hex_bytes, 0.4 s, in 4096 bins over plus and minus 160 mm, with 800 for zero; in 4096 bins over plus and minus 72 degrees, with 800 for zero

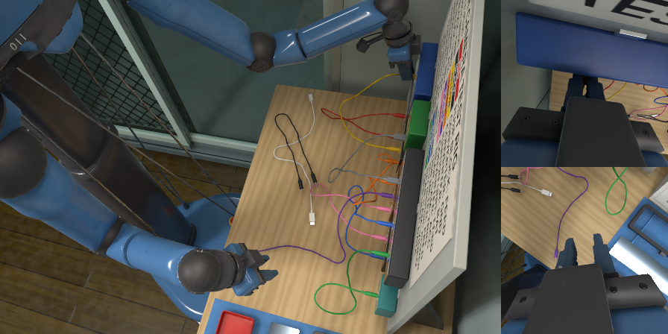R -112 911 239, 43 87 23, 49 -1 -87, 28. L 272 915 740, 29 95 -10, -28 -1 -96, 10. Base. Camera 1156, -14 87 47, 99 16 0

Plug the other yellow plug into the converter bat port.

800800800800800800B4B7698048007F87CF7FBFFF80A8017FE
